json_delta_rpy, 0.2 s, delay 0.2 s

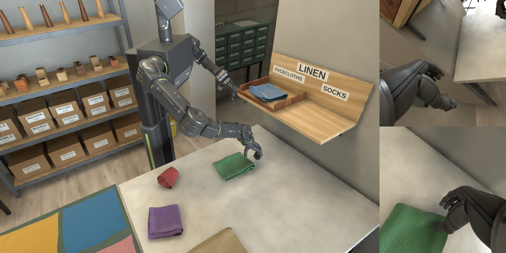R 522 -70 55, -14 -10 -99, 80 58 -17, 39, tips 12 14 104, 18 65 105, 3 65 105, -10 65 102, -24 67 92. L 360 281 157, 13 0 -99, -99 1 -13, 60, tips 13 -3 104, 18 -76 105, 3 -75 105, -11 -76 102, -23 -77 91. Base. Camera 662 -978 907, -38 72 -58, 90 42 -8

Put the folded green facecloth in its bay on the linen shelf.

{"right": {"position": {"x": -3.9, "y": -2.4, "z": 9.7}, "rotation": {"roll": 1.3, "pitch": -1.8, "yaw": 0.0}, "grip": 0.53}}
